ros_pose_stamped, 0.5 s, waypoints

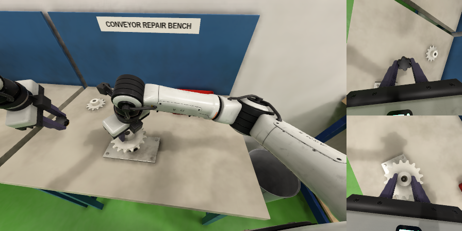R 466 117 106, 31 27 -91, 65 -76 0, 43. L 530 359 147, 41 11 -91, 89 15 42, 40. Base. Head -9 45. Camera 151 -12 497, 70 -10 -71, -15 -99 0
right_pose: {position: {x: 0.4658, y: 0.1167, z: 0.1060}, orientation: {x: -0.916, y: -0.341, z: -0.199, w: 0.073}}
right_gripper: {position: 0.0433}
left_pose: {position: {x: 0.5296, y: 0.3592, z: 0.1466}, orientation: {x: 0.627, y: 0.749, z: 0.176, w: 0.125}}
left_gripper: {position: 0.0403}
base: {forward: 0.0000, left: 0.0000, turn_left: 0.000}
head: {pan: -0.149, tilt: 0.785}

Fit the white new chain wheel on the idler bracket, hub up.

right_pose: {position: {x: 0.4658, y: 0.1162, z: 0.0994}, orientation: {x: -0.916, y: -0.341, z: -0.199, w: 0.074}}
right_gripper: {position: 0.0297}
left_pose: {position: {x: 0.5293, y: 0.3595, z: 0.1470}, orientation: {x: 0.627, y: 0.749, z: 0.176, w: 0.125}}
left_gripper: {position: 0.0304}
base: {forward: 0.0001, left: 0.0000, turn_left: 0.000}
